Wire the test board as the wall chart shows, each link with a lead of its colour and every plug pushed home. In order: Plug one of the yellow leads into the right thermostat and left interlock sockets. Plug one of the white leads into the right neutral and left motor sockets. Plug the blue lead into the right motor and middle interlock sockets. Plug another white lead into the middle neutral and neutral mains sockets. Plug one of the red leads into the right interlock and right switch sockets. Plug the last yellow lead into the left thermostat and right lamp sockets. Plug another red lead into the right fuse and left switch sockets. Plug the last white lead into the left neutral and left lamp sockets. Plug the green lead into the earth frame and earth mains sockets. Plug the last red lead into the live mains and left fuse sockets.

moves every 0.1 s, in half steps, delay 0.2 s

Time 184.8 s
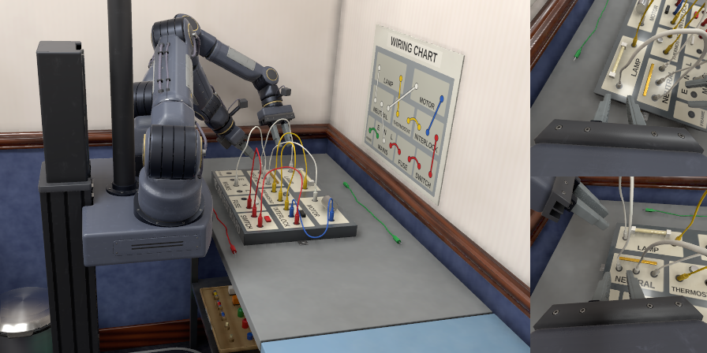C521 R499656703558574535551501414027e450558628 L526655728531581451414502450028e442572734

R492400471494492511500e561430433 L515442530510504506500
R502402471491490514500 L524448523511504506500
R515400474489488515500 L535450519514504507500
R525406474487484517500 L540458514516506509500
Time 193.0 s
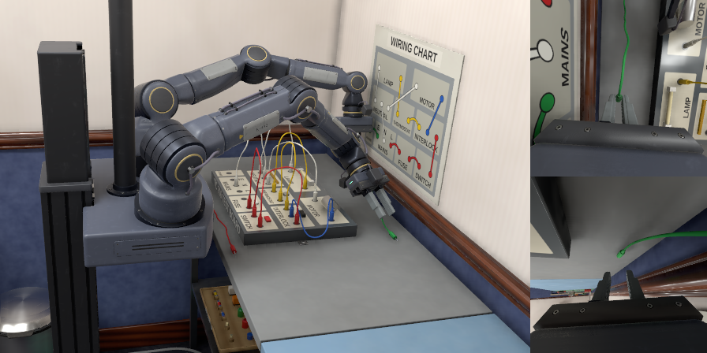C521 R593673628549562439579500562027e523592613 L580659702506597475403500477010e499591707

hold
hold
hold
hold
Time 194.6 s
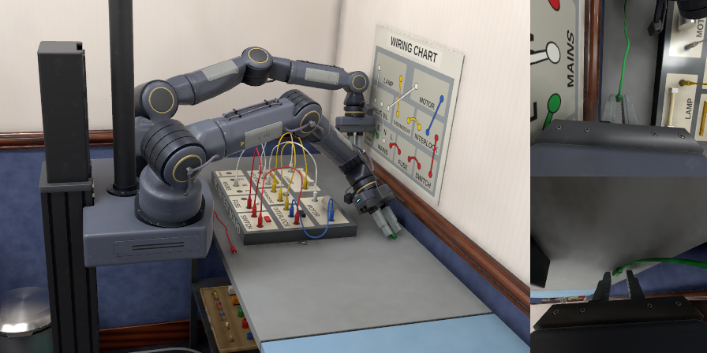C521 R599683625549565443576500565027e526599611 L581658702506596474403500477010e499591707

R497506497
hold
hold
R497506497502500502472
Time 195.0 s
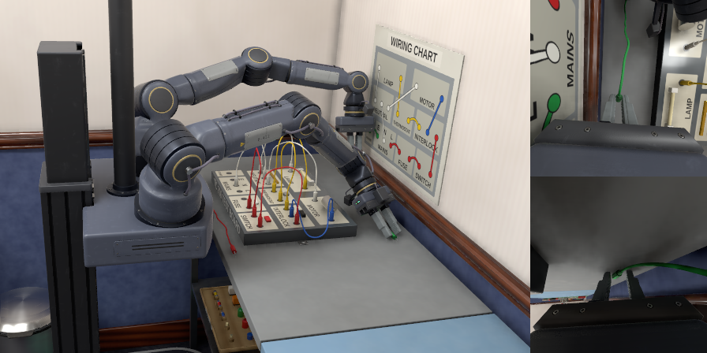C521 R599683625550565443576500565028e526600611 L580658702506596474403500477010e499591707

hold
hold
hold
hold
hold
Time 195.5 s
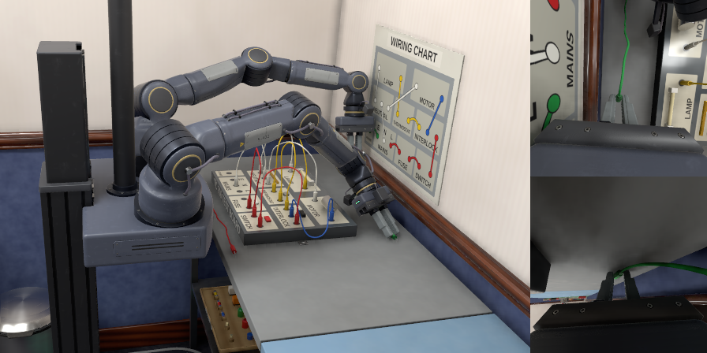C521 R599683624549566442576500565011e526599611 L580658702506596474403500477010e499591707

R500494498 L496494499
R498474500 L489488505
R490448508502504502500 L478476511498500498500
R474428522508508507500 L464464520493500497500e467482536
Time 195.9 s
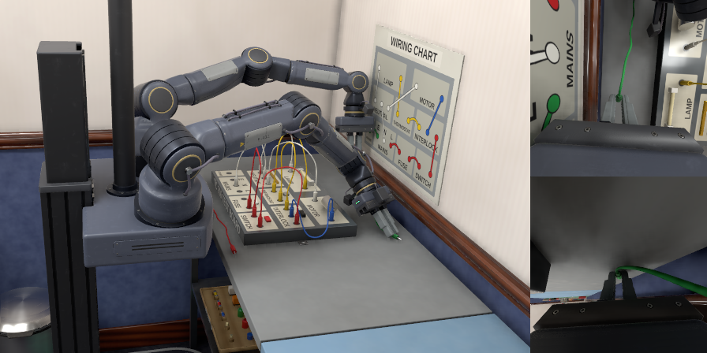C521 R599683625549566443576500565011e526597611 L580658702506596474403500477010e499590708

R457424538512512510500 L457458526491500498500e460480540
R446426551515516513500 L457458528494500499500e462480533
R437432559519518514500 L459460526494500499500e465478526
R434438562521520514500 L462462523494500499500e466480522
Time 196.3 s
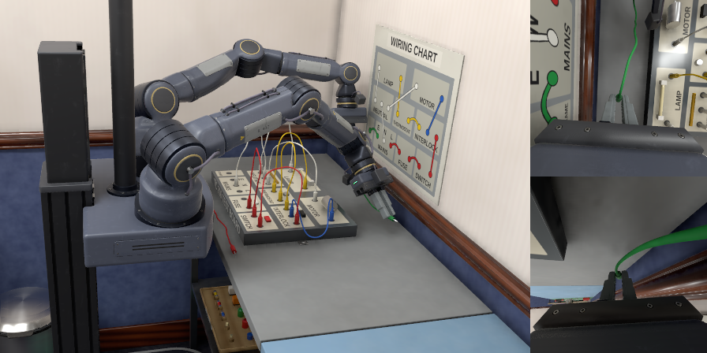C521 R592668631542572445580499560011e524586611 L573651707508595470403500477010e489585716

R432440564523520513500 L462462521494500499500
R430442565523520513500 L462464521494500499500
R429442567523522513500 L462464521494500499500
R428440565525522511500 L460464523496500499500
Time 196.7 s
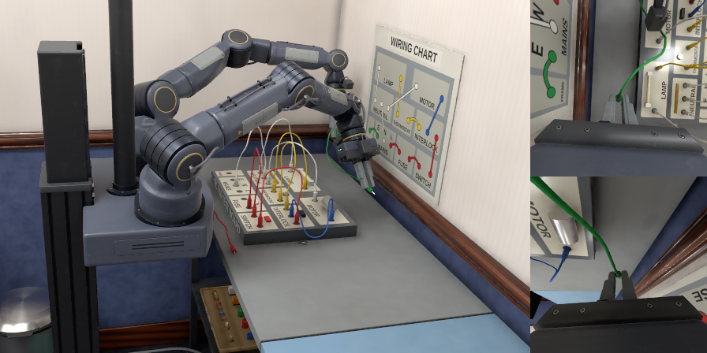C521 R578654646526584453588499547011e520579612 L564643713508594466403500477010e481579721

R428438565527522510500 L460464521493500497500
R428438565527522510500 L458464522493500497500
R429440567526520509500 L458466522494500499500
R428442565526520509500 L456466522494498499500
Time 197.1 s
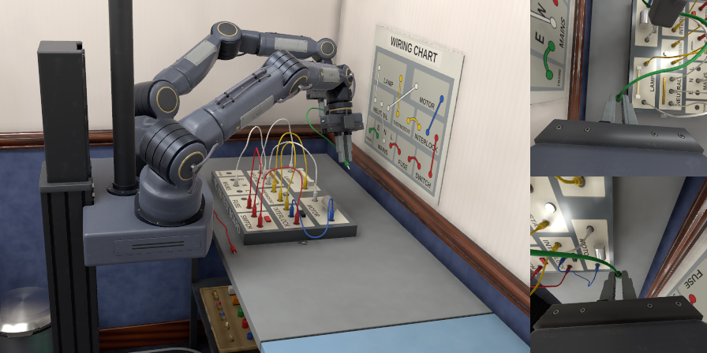C521 R563641661512594467595499532011e515574614 L556635718510592462403500477010e472575725

R428444565528522506500e485478499 L454464522494498499500
R424446566528524506500 L452464523496500499500
R433454558526520505500 L459468519496500499500
R448466544521514502500 L468476513496500499500
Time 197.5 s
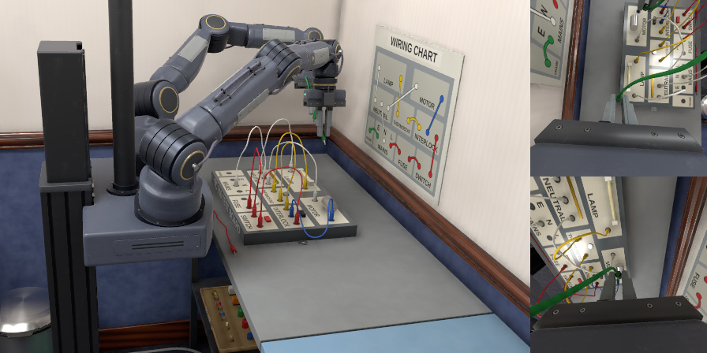C521 R547629676503599485599500516011e511568613 L546628724511590458403500476010e463571727

R467480528513510501500 L479486507
R486492511 L490494502
hold
hold
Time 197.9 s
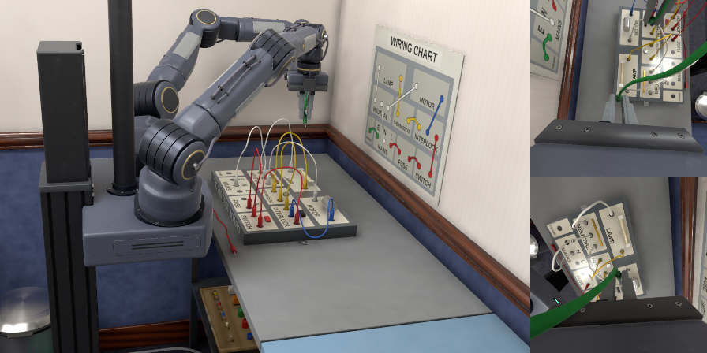C521 R537622685500600498600500505011e508564613 L540624727511589455403500476010e459569728

hold
hold
B495495500
B486485500
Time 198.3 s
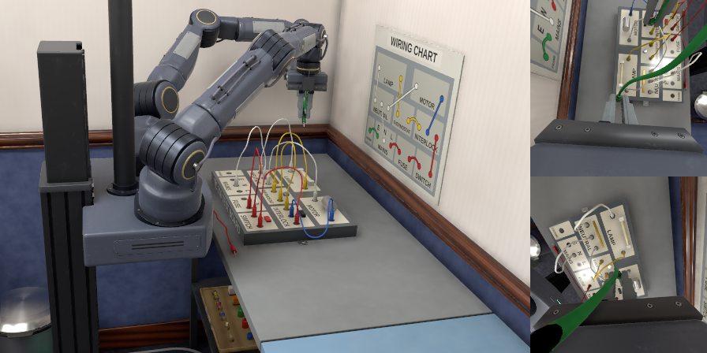C521 R537623685500600498600500506011e508565613 L541624727511589455403500476010e459569728

B476474500
B468466501
R496498493502500500500 B463462501
B461460501
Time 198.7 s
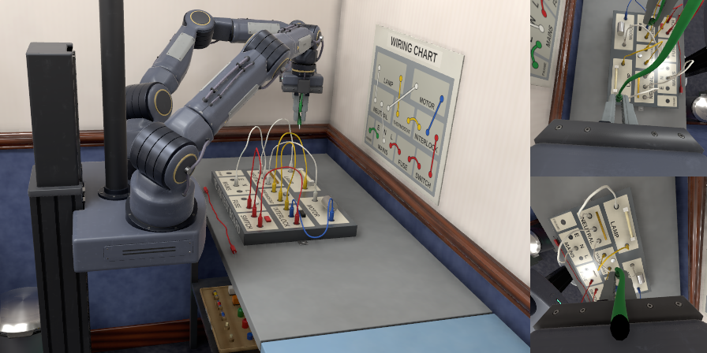C521 R531622673500600498600500506011e502564600 L534624714511589456403500476010e452568715

B462460500
B467466500
B475474500
B485484501
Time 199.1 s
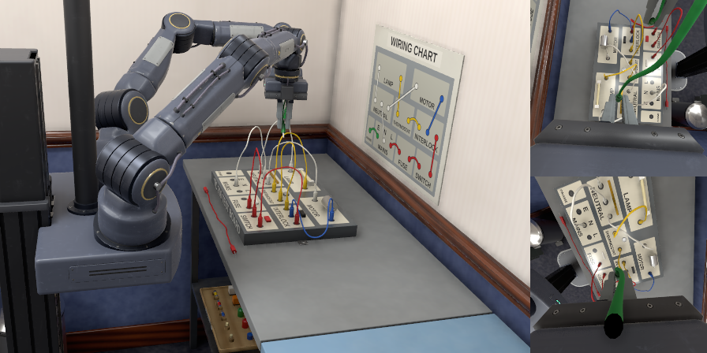C521 R519622652500600498600500506011e491564580 L522623694511589456403500475010e441569695

hold
hold
hold
hold
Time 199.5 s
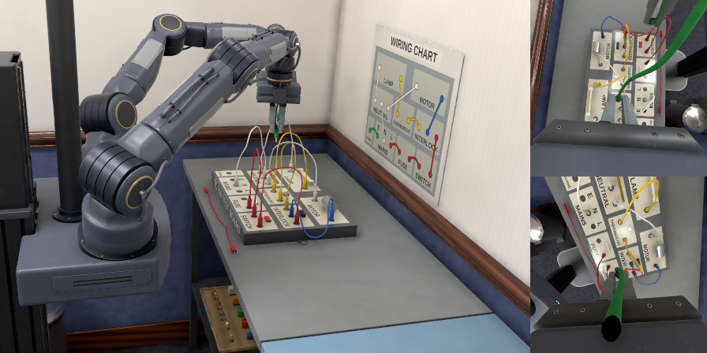C521 R517623648500600498600500506011e488565576 L520624690511589456403500475010e439569690

hold
hold
hold
R483500506504504501500 L489496505
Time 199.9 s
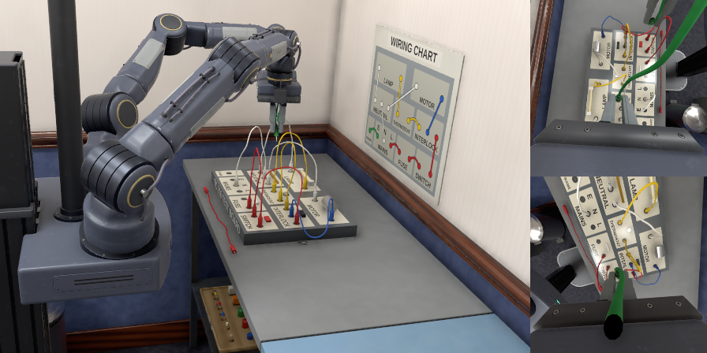C521 R517622648500600498600500506011e488564576 L520624690511589456403500475010e439569690

R463502516510510500500 L476492511498500498500
R442502527516516499500 L461488519496500499500
R430504534520520500500 L452488525494500499500
R425506539524524499500 L447488528494500499500
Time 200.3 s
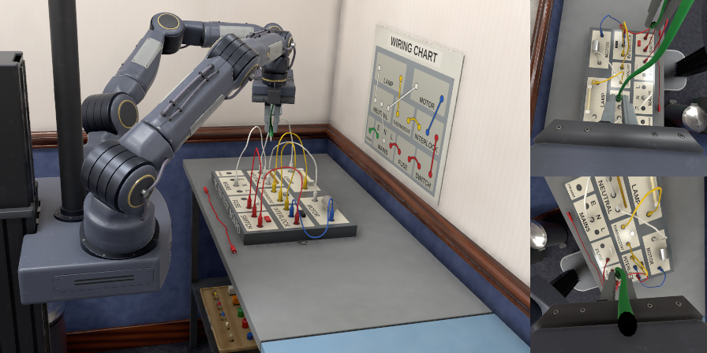C521 R510623652500600505600500499011e486560574 L515623693512588454403500475010e435568691

R424508543526524498500 L443488529494498499500
R424508543526524496500 L443488529493498497500
R421510542525524494500 L443488529493500497500
R416512537525522494500 L443488529496500499500
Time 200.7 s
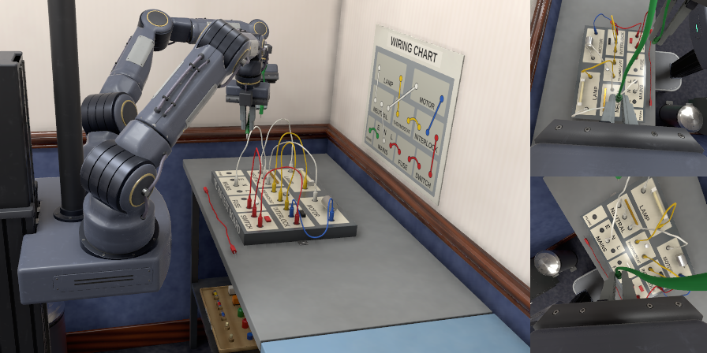C521 R493625662505597523598500481011e480553572 L503620700513585450403500474010e426566693

R410512530525520494500 L443490529496500499500
R408516528525520492500 L443494529494500499500
R417522531526520490500 L447502528494498499500
R462534543525518490500 L458520515494498499500
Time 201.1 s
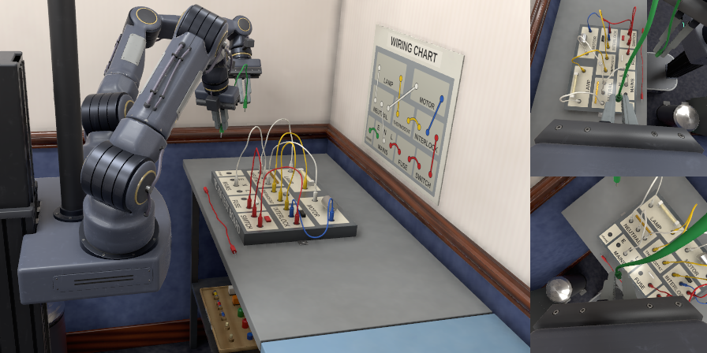C521 R474629670515591539594500465011e467547573 L491619707514583446403500474010e418566693

R508544556525516490500 L468538503494500499500
R544552560521512491500 L482556494496502499500
R562552556517508492500 L491566488498500498500
R564562547513506493500 L497582484498500498500e488538519
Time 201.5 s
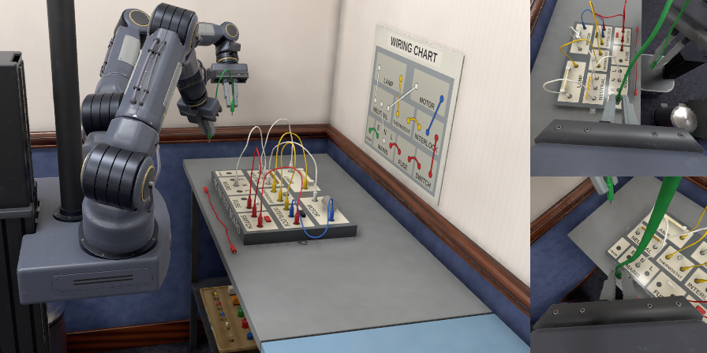C521 R473638681526582551589500454011e456551583 L484627709515580442403500474010e414568695

R555566535509506494500 L499592486498500498500
R542570525507504494500 L498598490
R530570516505502497500 L498598492
R518562508 L498590492
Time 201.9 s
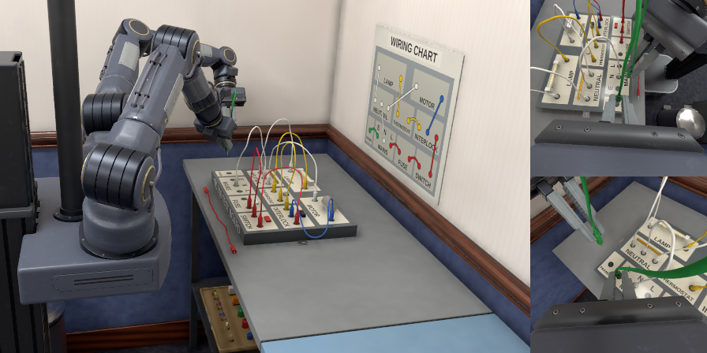C521 R485653690532577556587500451011e456563593 L484647706516579441404500474010e412577699

R509552502 L499578496500500500500
R502542500 L500558498
R500536498 L500540498
R498518498 L500516498
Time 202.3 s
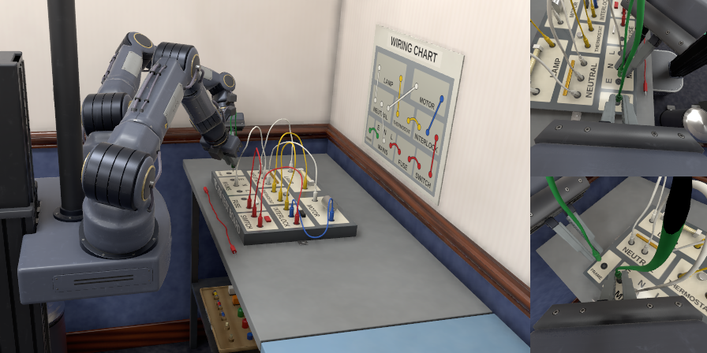C521 R487665692532576557587500451011e455572598 L484665706516579440403499474010e414587702

R499504496
L497498497
R499498496
hold
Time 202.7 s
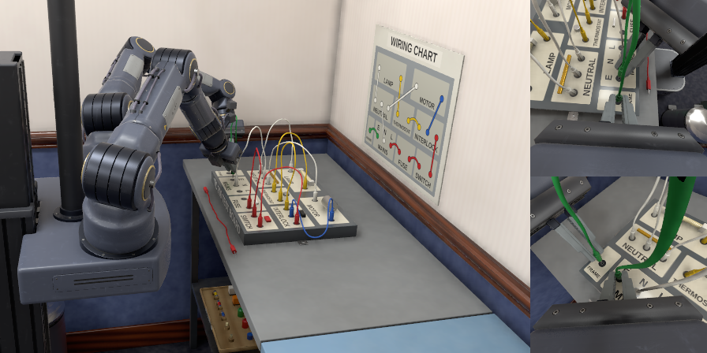C521 R487668692532576557587500451011e455574599 L484667706516579441403500474010e414588703

hold
L500496498
L500496500
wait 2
L499498496
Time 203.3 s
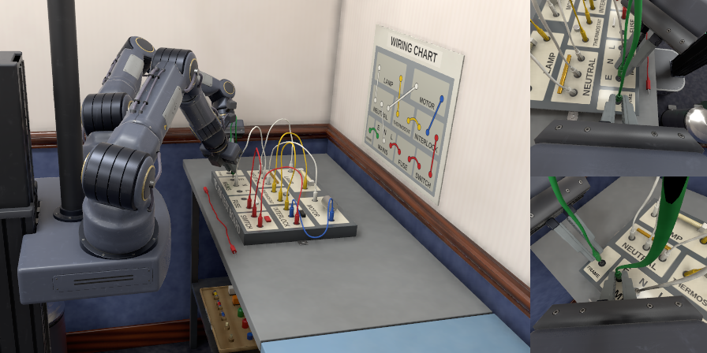C521 R487668691532576557587500451011e455574599 L484667706516579441404500474010e414588703

hold
R500500498 L499502496
R498502498502500500500 L499508496500500498500
R498506498 L499512496
R498508498 L499510496
R499508496 L500508498
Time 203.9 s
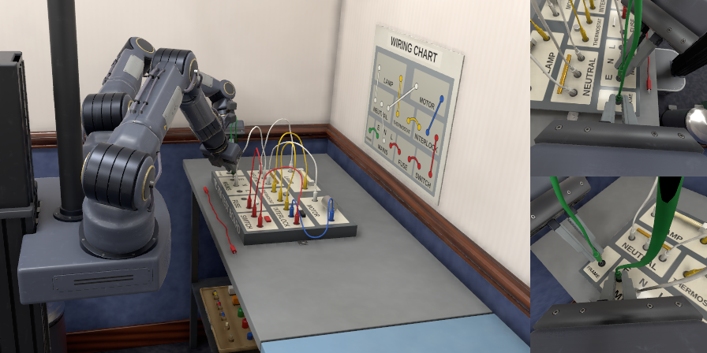C521 R487669692532575557587500451011e454574599 L484668706516579440403500474010e414589703

R499508496 L500508498
R500506498 L500506498
hold
hold
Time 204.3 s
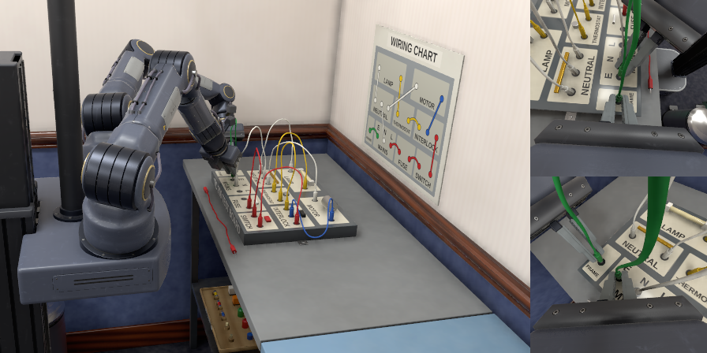C521 R487670692532575557587500451011e453575600 L484671706516578440403500474010e414590703

hold
R500510498 L500508498
R500518498 L500514498
R500524498 L500520498
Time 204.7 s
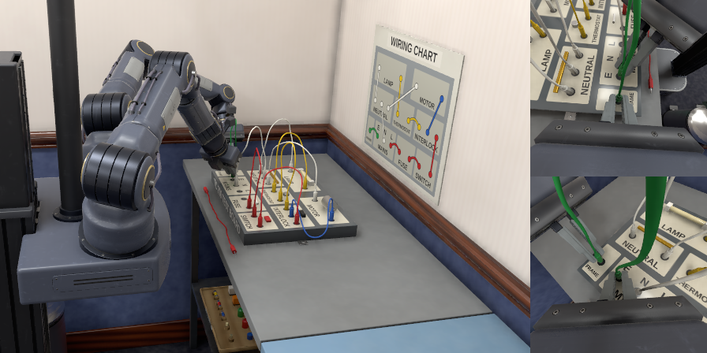C521 R487671692532575557587500451011e453576600 L484671706516579440403500474010e415591703

R497526497 L500524498502500500500
R497530497 L500524498
R498530498 L500524498
R498526498 L500526498
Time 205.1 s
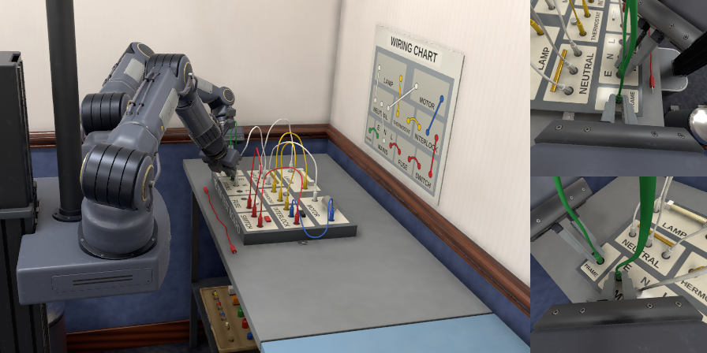C521 R487673692533574558587500450011e451578601 L484673706517578440403501474010e415593704

R497526497497500503500
hold
hold
R499512496498500500500 L499512496502500500500
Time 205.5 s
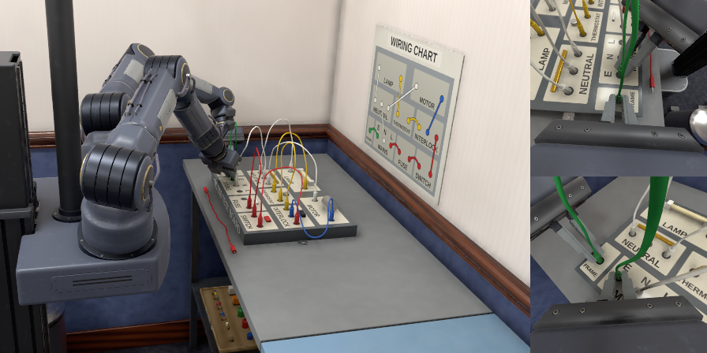C521 R487673692534574559587500450011e451578602 L484673706517577439403501474010e415593704

R500500498500500500510 L499502496500500500510
R500498498500500500508 L499498496502500500508
hold
hold
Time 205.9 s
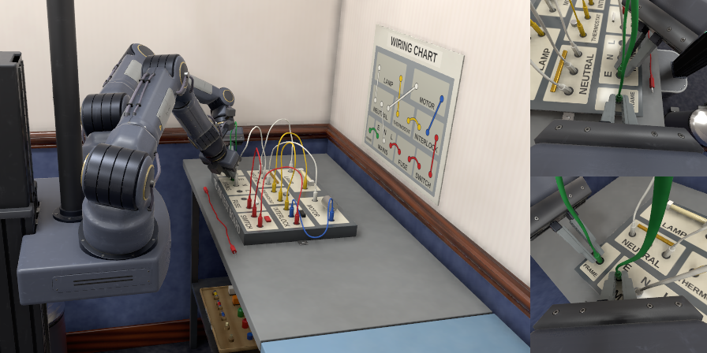C521 R487673692534573559587500450020e449578601 L484673706517577438403501474010e415593704

hold
hold
R497494495 L498496500
R491484486 L497486507
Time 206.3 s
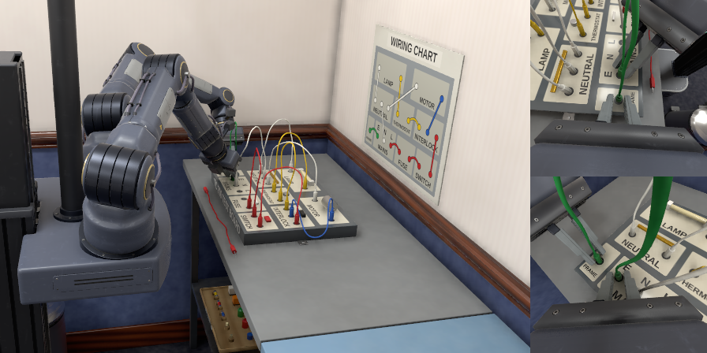C521 R488673692534573559587500450019e449577601 L484673705517578439403501474018e414592704

R484468473 L493472516
R477452460 L490458529
R470440449 L487450536
R467434442498500500500 L481442537502500502500e495484495
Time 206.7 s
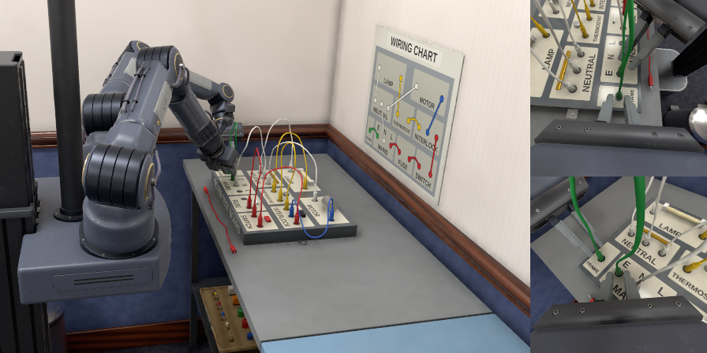C521 R485666687534573559587500450019e444570598 L483668710517578439403501474018e414590703

R467432434497498503500 L472434533509500502500e484468491
R468438427491496504500e529420434 L459432519520498506500
R471446423485492507500e562426429 L449432503528498508500
R478456427483490508500e573444433 L446436489533498509500
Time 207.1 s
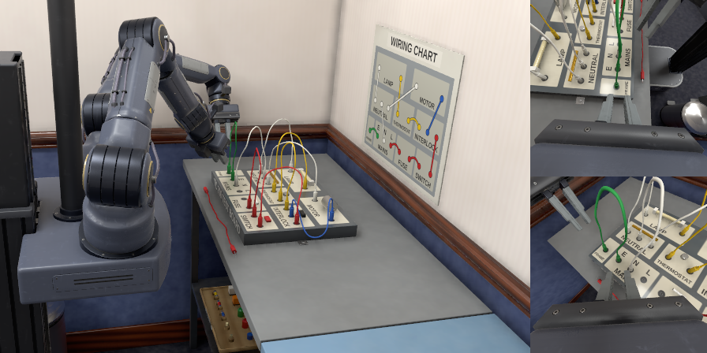C521 R477653673532576557587500452019e442552586 L477654717516582446404501474018e410581701

R481468433481490508500 L449442481535498509500
R481474434481490508500 L457448473535496509500
R481474434480490511500 L464452467533496511500
R483476432480488511500 L473454459533498511500
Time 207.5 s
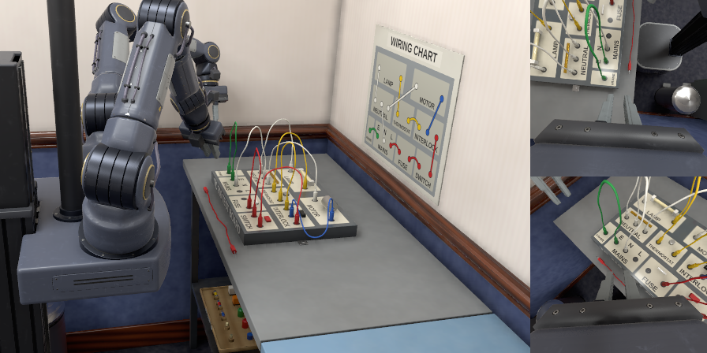C521 R473645658523584549591499458019e456542572 L467641713511594469404502472018e401558687

R484476428479488509500 L481454453533498511500
R485478423479486507500 L492458444533498511500
R486480419475486508500 L498464437533498511500
R493486413473484508500 L507476429533500509500
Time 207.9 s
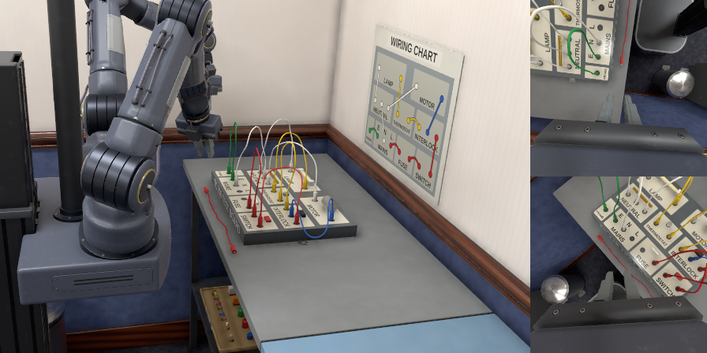C521 R470640643513592537594499467019e466537559 L463632703503600494405501470018e402539668

R500492408473482508500 L511490422533500511500
R512502405473484508500 L513508419533500511500
R522512405469484507500 L511524422531500512500
R528522406468482505500 L511540428531500512500
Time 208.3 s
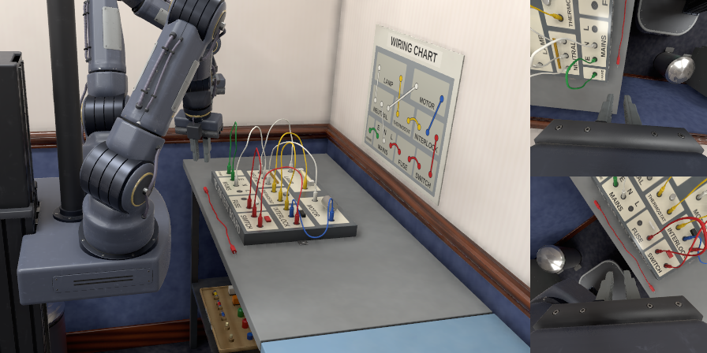C521 R470638623505598519598499479019e473536548 L465630687495598520405501470018e404532654

R534528411470482505500 L511550440533502509500e554552597
R538534414468482503500 L512560454535502509500
R538536422468482503500 L512564473533500509500
R537536428469484501500 L512568489533500509500
